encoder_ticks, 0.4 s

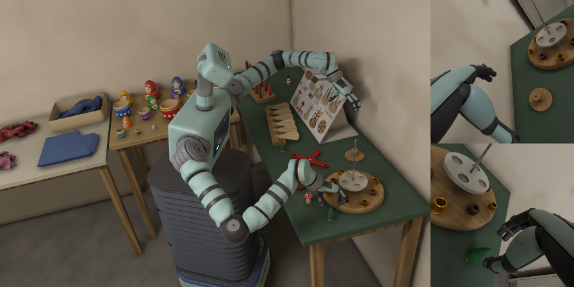R joints 57 50 -35 110 71 -94 67, 572 -157 883, 6 -1 -100, 95 30 6, 41, tips 13 12 105, 18 66 105, 4 66 105. L joints 80 82 -50 100 116 -77 29, 570 278 1023, 0 0 -100, -85 52 0, 81, tips 13 26 94, 18 -104 94, 3 -104 96. Torso joints 179. Base. Camera 674 -1178 1897, -37 74 -57, 93 34 -16
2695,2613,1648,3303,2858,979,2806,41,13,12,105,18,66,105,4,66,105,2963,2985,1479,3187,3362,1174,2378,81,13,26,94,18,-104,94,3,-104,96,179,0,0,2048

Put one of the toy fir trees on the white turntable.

2638,2587,1627,3278,2765,1055,2767,27,13,19,104,18,59,105,4,59,105,2963,2985,1479,3187,3363,1174,2378,81,13,26,94,18,-104,94,4,-104,95,179,0,0,2048
